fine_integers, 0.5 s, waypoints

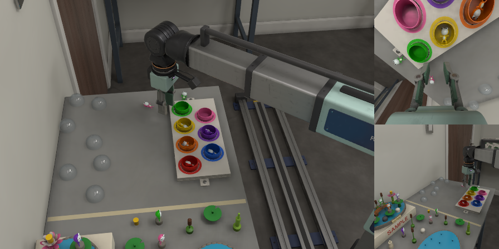R 131 -734 57, 0 1 -100, 96 28 0, 32. Base. Camera 720 -101 861, -51 -48 -72, -68 73 0
13140,-73444,5656,-18875,-25075,-67,3209,0,0,0

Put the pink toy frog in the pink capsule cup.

13699,-82684,5337,-18231,-25608,62,3206,21,19,0
